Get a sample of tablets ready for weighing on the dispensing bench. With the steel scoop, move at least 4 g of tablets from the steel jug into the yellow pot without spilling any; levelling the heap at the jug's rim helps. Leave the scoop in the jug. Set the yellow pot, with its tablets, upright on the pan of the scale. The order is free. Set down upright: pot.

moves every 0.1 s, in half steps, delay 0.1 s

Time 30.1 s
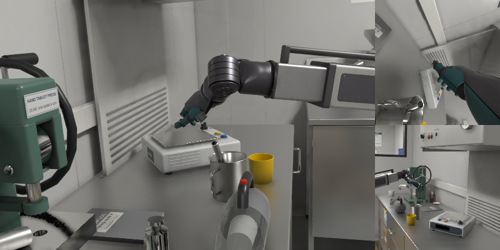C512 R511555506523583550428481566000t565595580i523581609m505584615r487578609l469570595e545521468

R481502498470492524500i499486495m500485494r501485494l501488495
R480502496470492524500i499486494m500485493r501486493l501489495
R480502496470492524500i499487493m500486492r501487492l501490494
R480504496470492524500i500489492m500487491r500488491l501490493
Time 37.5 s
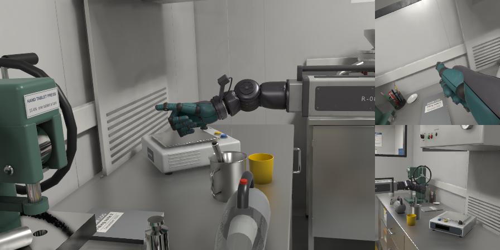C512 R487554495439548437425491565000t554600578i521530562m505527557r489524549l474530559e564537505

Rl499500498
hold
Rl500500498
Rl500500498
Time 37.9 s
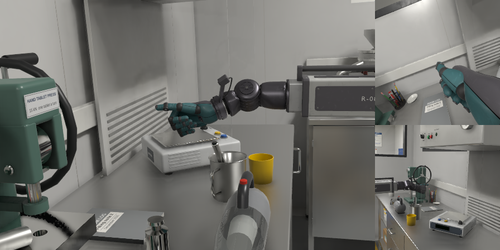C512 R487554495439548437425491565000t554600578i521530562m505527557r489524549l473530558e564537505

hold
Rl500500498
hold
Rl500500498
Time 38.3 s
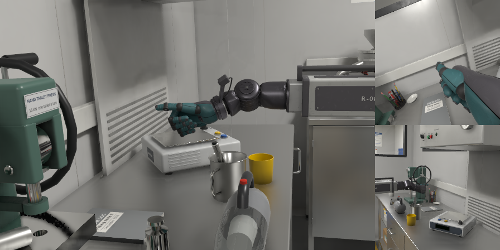C512 R487554495439548437425491565000t554600578i521530562m505527557r489524549l473529556e564537505

hold
Rl500500498
hold
Rl500500498
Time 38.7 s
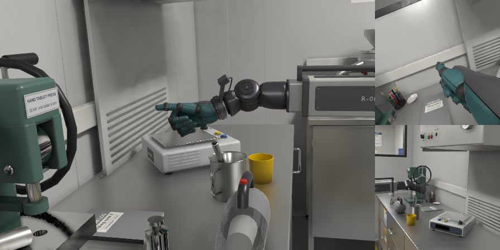C512 R487554495439548437425491565000t554600578i521530562m505527557r489524549l474529555e564537505

hold
Rl500500498
hold
Rl500500498
Ri501501496m500501495r499501496
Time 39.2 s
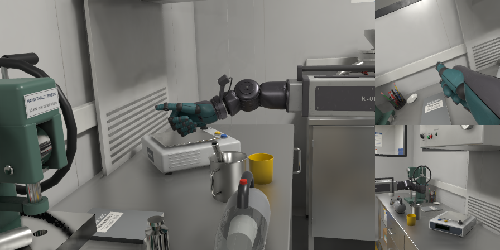C512 R487554495439548437425491565000t554600578i521530562m505527557r489524549l474528553e564537505

Rt504496503i500498504m500501498
Rt516479514i499501530m500500518r500497507l500500502
Rt513448533i499533558m500522554r501502542l501500520
Rt485420541i500566551m499555564r500543572l502524548
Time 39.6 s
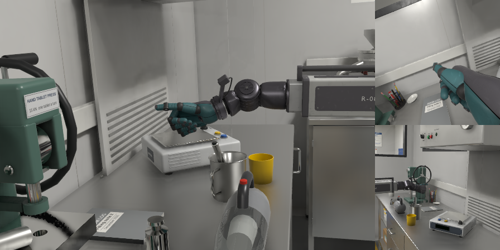C512 R487554495439548437425491565000t564587588i521528581m505526567r489522553l474528554e564537505

Rt448412528i501565526m499573544r499572561l500559546
Rt452441512i500538503m499553516r498575527l500567524
Rt468470499i500517497
Rt489491497i500509497m500512498r499518496
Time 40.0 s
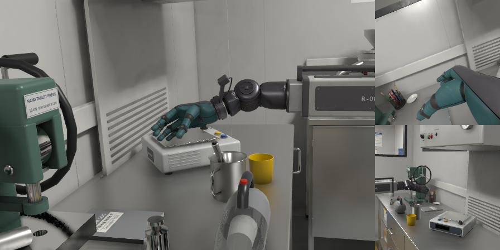C512 R487554495439548437425491565085t523496624i521596621m504597624r488594623l473587605e564537505

Rt495495498m500507499r500507498l499509496
R504500502501498498500t497498498l499507496
R518498513503490493500t499499499
R537494525506480485500
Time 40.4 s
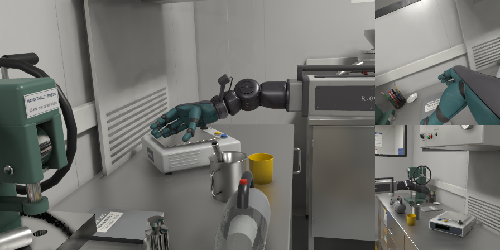C512 R488554495441549436424491564093t515490622i521604619m504605623r488605620l472600599e564537506

R553492534511472481500r500501499
R564492539513468480500
R572492541512468479500
R577492543512466479500
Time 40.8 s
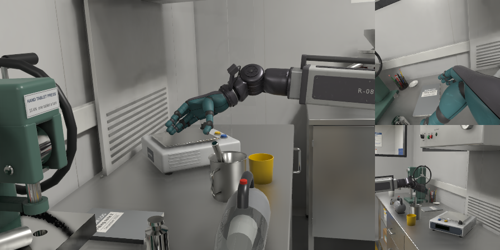C512 R501553503461561431412498547093t515490622i521604619m504605623r488606619l472602598e568530516

R582494543513466480500
R586498543513466482500
R590504540513464482500
R591510540513464480500
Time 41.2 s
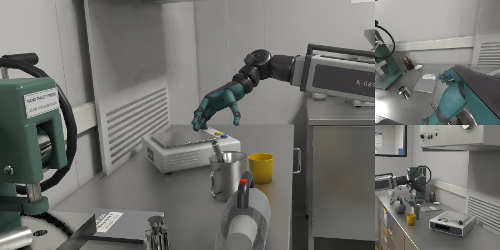C512 R520553512486570430404507526093t515490622i521604619m504605623r488607619l472602598e575523529

R592520543513464480500
R589530546513466482500
R581540553513470486500
R574550561516474489500
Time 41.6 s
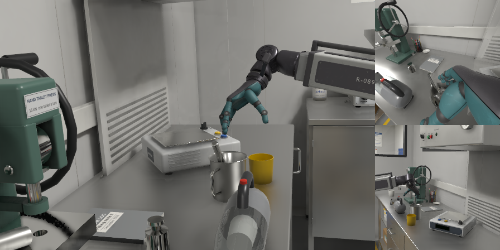C512 R540558522511577437402517504093t515490622i521604619m504605623r488607619l472602598e581522540

R559558570519480496500
R545564577522484501500
R527570578524488506500
R511572573523490508500
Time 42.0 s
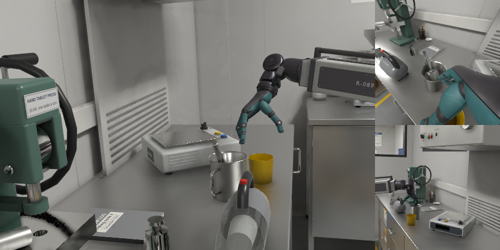C512 R552571537519584449402518493093t515490622i521604619m504605623r488607619l472602598e588527550

R502562555518494508500
R499548537513496506500
R499528517
hold
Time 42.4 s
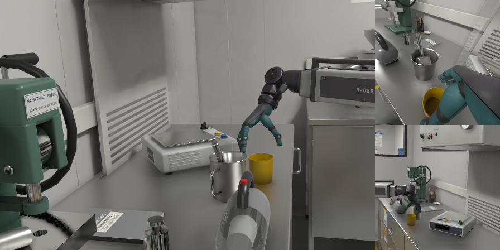C512 R553582548517590459401514491093t515490622i521604619m504605623r488607619l472602598e589536557

hold
hold
hold
hold
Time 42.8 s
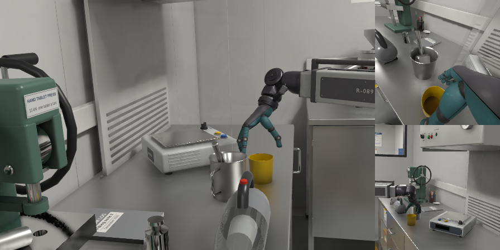C512 R553584549517590460401514491093t515490622i521604619m504605623r488607619l472602598e589537557

R497498497
hold
hold
hold
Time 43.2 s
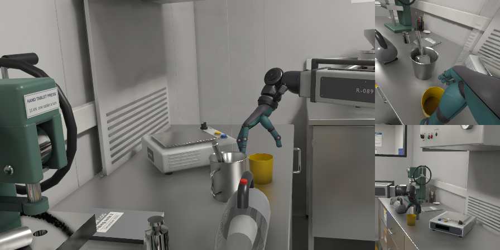C512 R553583549517590460401514491093t515490622i521604619m504605623r488607619l472602598e589537557

hold
hold
hold
hold
R501520498502502501500
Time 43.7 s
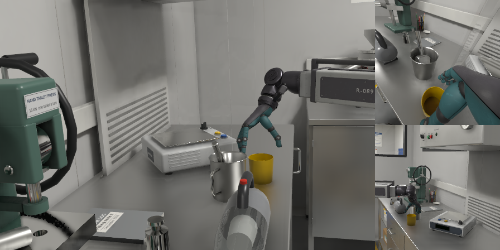C512 R553583549517590460401514491093t515490622i521604619m504605623r488607619l472602598e589537557

R502542501
R502550501
R500548500502500501500
R498540499
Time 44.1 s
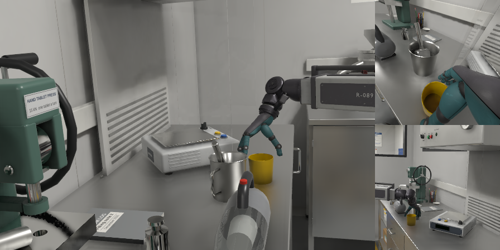C512 R553592549516590460401514492093t515490622i521604619m504605623r488607619l472602598e590542557

R499532497
R499518497
hold
hold
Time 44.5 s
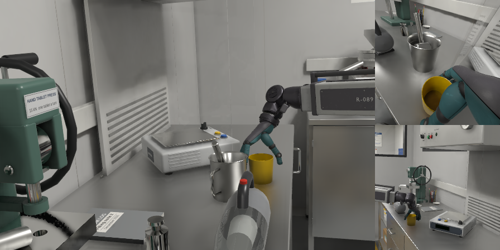C512 R553597549516591461401514492093t515490622i521604619m504605623r488607619l472602598e590548556

Rt500503501i500498501m500498500r500497500l500499501
Rt500507501i500495502m500495500r500494500l500496502
Rt500510500i500492502m500492500r500491500l500494503
Rt500511500i500491503m500490500r500490500l500493504
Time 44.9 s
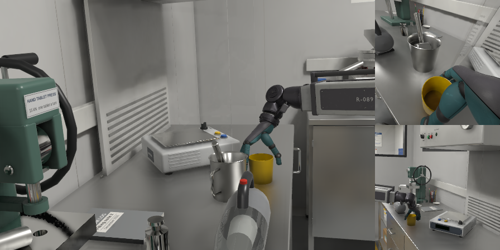C512 R553597549516591461401514492091t515495623i521600620m504602623r488602620l472599600e590548556

Rt500510499i500491502m500489499r500490500
Rt500510500i500493502m500489500r500490500l500497502
Rt500502500i500501500m500501500r500497500l500496501
Rt500511500i500497500m500501500
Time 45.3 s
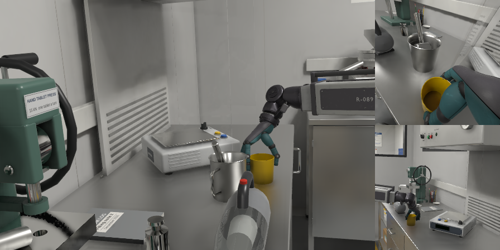C512 R553597549516591461401514492072t515504622i521593622m504590623r488590620l472593603e590548556

Rt501521499i499491501m500499500
Rt501523499i499488502m500496500
Rt501522498i499485502m500490500
R498500499t502525497i500482502r500496500l500497502
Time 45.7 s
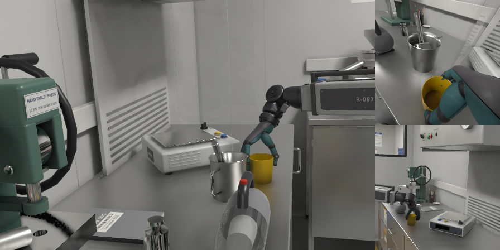C512 R553597549516591461401514492070t515507622i521594622m504591623r488590620l472590603e590548556

Rt502526496m500492499r500495500l500496502
Rt502528496i500485501m500494499
hold
hold
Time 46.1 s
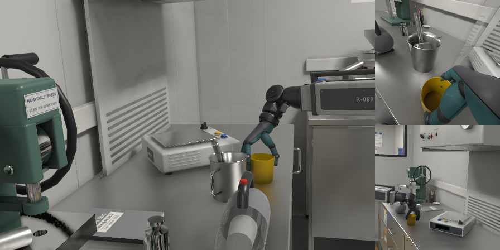C512 R553597549516591461401514492070t515505622i521591622m504588623r488586620l472586605e590548556

R499476497
R499454497
R499450497t503528496i499486501r500497500
R498462499
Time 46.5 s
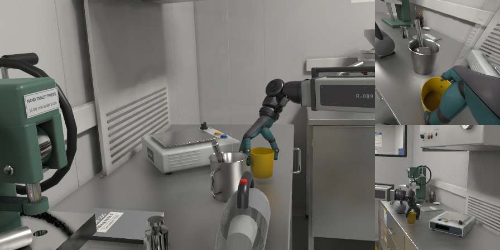C512 R553593549516591461401514492070t515505622i522591622m504588623r488586620l472586605e590544556

R498478499
hold
hold
hold
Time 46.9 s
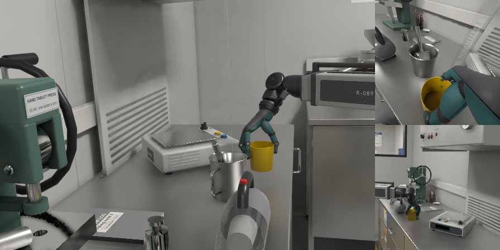C512 R553587549516591461401514492070t515505622i521591622m504588623r488585620l472586605e590540556

hold
hold
hold
hold
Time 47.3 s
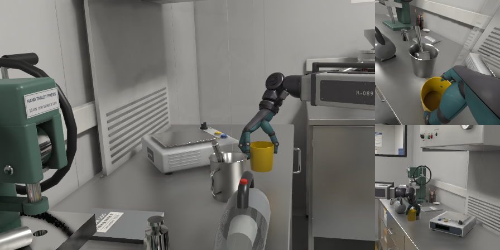C512 R553587549516591461401514492070t515505622i521591622m504588623r488585620l472586605e590540556

hold
R489480519500506500500
R479460543501514498500
R463452560501518498500
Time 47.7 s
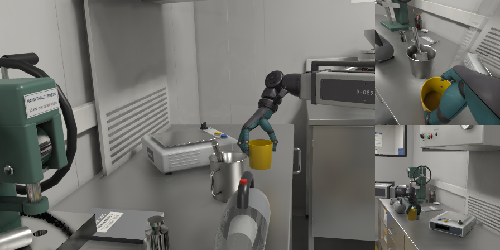C512 R552585552515591460401514495070t515505622i521591622m504588623r488585620l472586605e590539557

R446454568500522500500
R434456571500524500500
R428460569500524500500
R425462565502522501500
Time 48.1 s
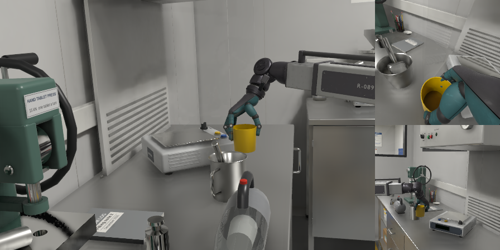C512 R540575566509590458402515510070t515505622i521591622m504588623r488585620l472586605e582530568

R423466564502522501500
R423470566501524503500
R422474568501524503500
R422478568500524500500
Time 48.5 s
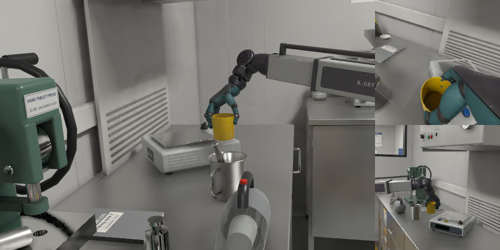C512 R524568581502590457405514527070t515505622i521591622m504588623r488585620l472586605e570524579

R422480568500524500500
R422482568502524501500
R420486567502524501500
R420490567501524503500
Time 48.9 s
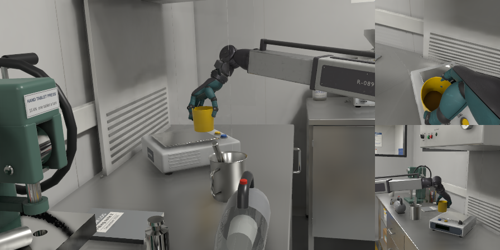C512 R508564596495590457411515542070t515505622i521591622m504588623r488585620l472586605e556520590

R423496566501522503500
R433512558502520501500
R448526543502516501500
R472536523
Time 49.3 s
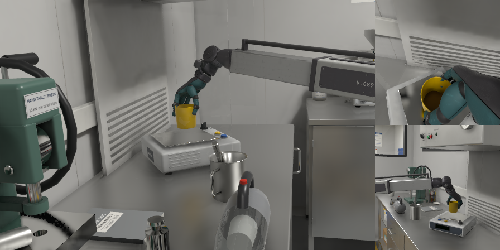C512 R492565610489590458418515555070t515505622i521591622m504588623r488585620l472586605e542519600

R490540507
R499534497
R500524496
R500510496
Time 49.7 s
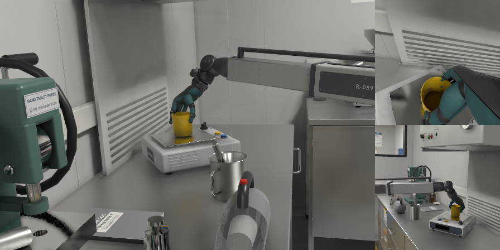C512 R490572612487590459419515557070t515505622i521591622m504588623r488585620l472586605e539526602

hold
R499500497
hold
Rt501528496i499487501
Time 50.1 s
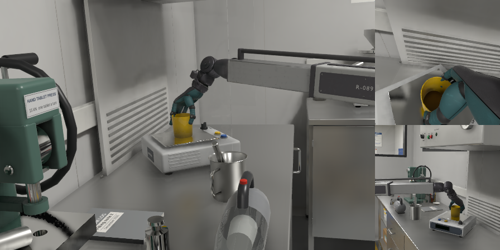C512 R490573612487590459419514557070t515505622i521591622m504588623r488585620l472586605e539527602

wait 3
Rt500515499i500493501m500496500r500498500
Rt500501500i500499500m500499500r500499500
Rt500499500i500501500m500501500r500501500
Rl500501500
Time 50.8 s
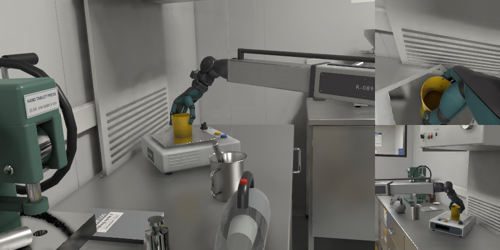C512 R490573612487590459419514557072t516505622i520593622m504590623r488586620l472586605e539527602

Rt500499500i500500501m500501500r500501500l500502499
Ri500499500m500501500r500502500
Rt500496500i500502500m500504500r500505500l500504499
Rt499493500i500505499m500508500r500510500l500508497
Rt499489499i500508498m500510500r500512500l501508497
Rt499489499i501508497m500510500r500512500l500508496
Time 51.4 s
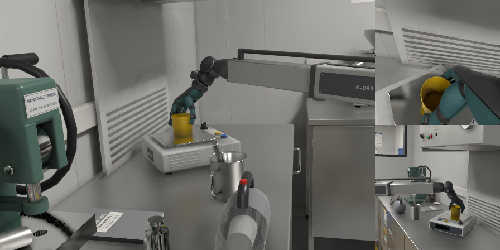C512 R490573612487590459419514557084t515498622i521598621m504596623r487595620l472593603e539527602

Rt500493500i501504499m500507500r500506500l500507496
hold
Rr500502500
Rt500501500
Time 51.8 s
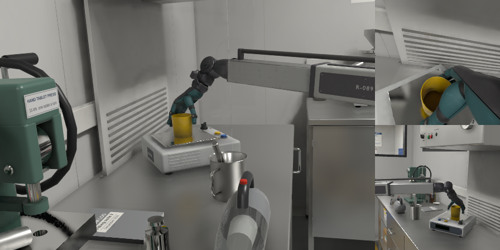C512 R490573612487590459419514557093t515489622i522604619m504605623r487603620l472601599e539527602

R499486497
R499460497
R502434495
R508418492502498501500
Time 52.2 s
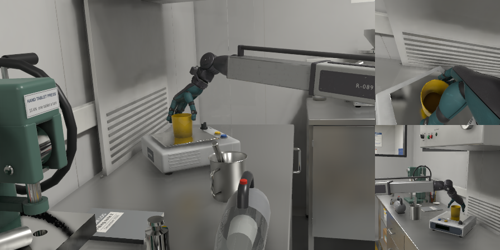C512 R490568612487590459419514557093t515490622i522604619m504605623r487605620l472601598e539524602

R526424481507492503500t500503500i500497501m500497500r500497500l500498501
R555454461517482505500t500507500i500494502m500493500r500494500l500496502
R577482444524476506500t500509500i499491503m500491500r500491499l500493503
R586500440525472507500t500510500i499490503m500490500r500490499l500494503
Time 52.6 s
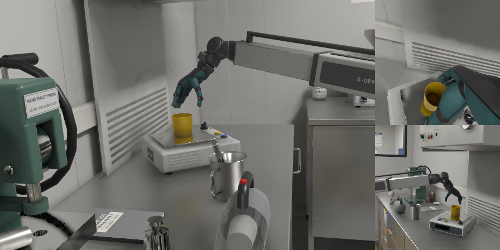C512 R498556607488593466414507551090t515495622i522599620m504600623r487600620l472598600e545513597

R588508439527472508500t500511500i500490502m500489500r500490500
R588512439527472508500t500511500i500490501m500489500r500490500l500497502
R587512436525470507500t500510500i500490501m500489500r500489500l500495502
R587514438525470507500t500507500i500490500m500489500r500489500l500493503
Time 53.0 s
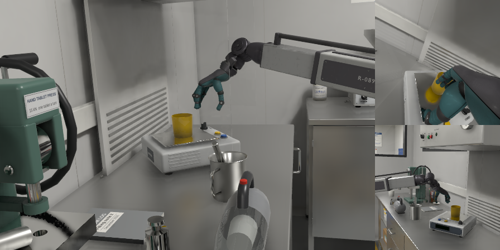C512 R517557595487598483406493532063t515508622i521586623m504587623r487587620l472592603e565515582

R587514438526472505500t500506500i500495500m500495500r500490500l501491503
R585514437526472505500t500505500i500497500m500495500r500495500l501491502
R576512442523476503500t500505500i500496500m500496500r500497500l500491502
R560512454518480504500t500497500i500497500m500498500l500496501
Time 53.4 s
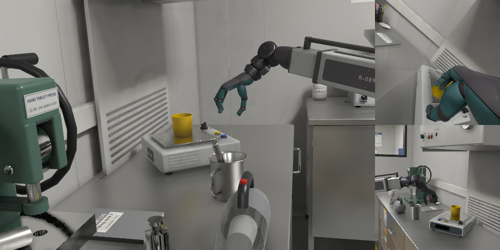C512 R535560583484599499402484511047t515516622i521579623m504578623r488577620l473581606e585519567

R537508470512486503500t500509498i500491499m500495499l500497501
R515504487t500499500i500499500m500499500
R502500496501498498500t500502500
hold
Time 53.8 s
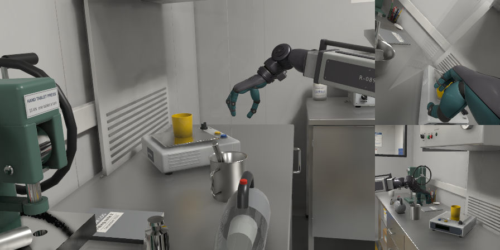C512 R542561578482598505402481502038t515520622i521572623m504574623r488576620l472577607e595522560

Rt500501500i500501500
hold
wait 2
Re502502501
hold
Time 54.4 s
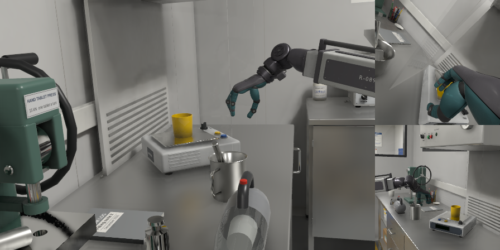C512 R542561578482598505402482501041t515519622i521575623m504575623r488576620l472577607e594521560

R499498497e501500498
Re502500501
Re501504503
Re501504503
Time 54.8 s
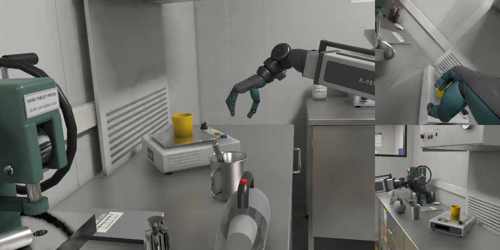C512 R542561578482598505402482502041t515519622i521575623m504575623r488576620l472577607e594522560

Re501504503
Re500504500
Re500504500
Re499506502
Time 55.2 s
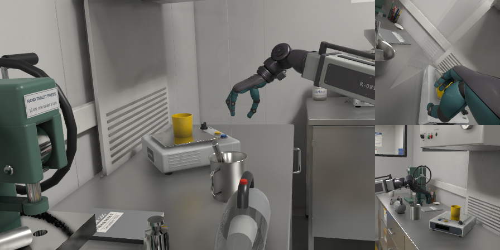C512 R542561578482598505402482502041t515519622i521575623m504575623r488576620l472577607e594523560

Re499506502
Re499506502
Re499506502
Re501506503
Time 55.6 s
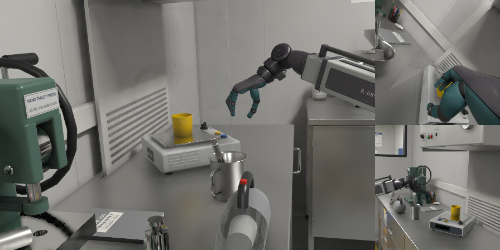C512 R542561578482598505402482502041t515519622i521575623m504575623r488576620l472577607e594524561

Re499506502
Re501508503
Re501506503
Re501508503
